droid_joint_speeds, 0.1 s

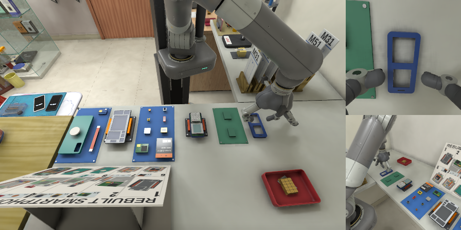R joints 31 39 64 109 -59 68 -39, 541 165 45, 0 3 -100, 32 95 3, 52, tips 0 -39 161, 30 120 161, 0 36 163, -30 123 159. Torso joints 735. Base. Camera 777 -278 586, -57 17 -80, 33 94 -4

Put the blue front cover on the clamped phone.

[-0.04, 0.07, -0.03, 0.01, -0.07, -0.03, 0.08, 0.66, 0.000, 0.000, 0.000, 0.000, 0.000, 0.000, 0.000, 0.000, 0.000, 0.000, 0.000, 0.000, 0.017, 0.000, 0.000, 0.00]
